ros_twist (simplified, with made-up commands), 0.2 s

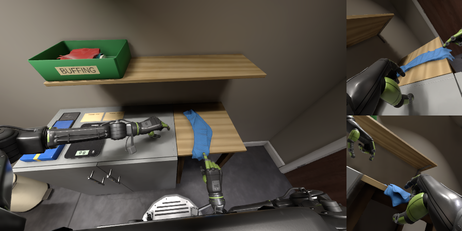R 305 -175 785, 91 7 -40, 41 -9 91, 50, tips 15 3 125, 15 92 126, 6 43 74, -10 40 66, -21 39 59. L 442 18 871, 19 -45 -87, -32 81 -49, 32, tips 15 -14 124, 15 -79 126, 6 -43 74, -10 -40 66, -21 -39 59. Base. Camera 100 -6 1382, 67 -5 -74, -8 -100 0

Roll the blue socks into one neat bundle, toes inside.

right_twist: {linear: {x: 0.082, y: 0.002, z: -0.010}, angular: {x: 0.00, y: 0.00, z: 0.00}}
right_gripper: {position: 0.053}
right_thumb: {thumb_x: 0.000, thumb_y: 0.000, thumb_z: 0.001}
right_index: {index_x: 0.000, index_y: 0.000, index_z: 0.000}
right_middle: {middle_x: 0.000, middle_y: 0.000, middle_z: 0.000}
right_ring: {ring_x: 0.000, ring_y: 0.000, ring_z: 0.000}
right_little: {little_x: 0.000, little_y: 0.000, little_z: 0.000}
left_twist: {linear: {x: 0.000, y: 0.000, z: 0.000}, angular: {x: 0.00, y: 0.00, z: 0.00}}
left_gripper: {position: 0.032}
left_thumb: {thumb_x: 0.000, thumb_y: 0.000, thumb_z: 0.000}
left_index: {index_x: 0.000, index_y: 0.000, index_z: 0.000}
left_middle: {middle_x: 0.000, middle_y: 0.000, middle_z: 0.000}
left_ring: {ring_x: 0.000, ring_y: 0.000, ring_z: 0.000}
left_little: {little_x: 0.000, little_y: 0.000, little_z: 0.000}
cmd_vel: {linear: {x: 0.000, y: 0.000}, angular: {z: 0.00}}
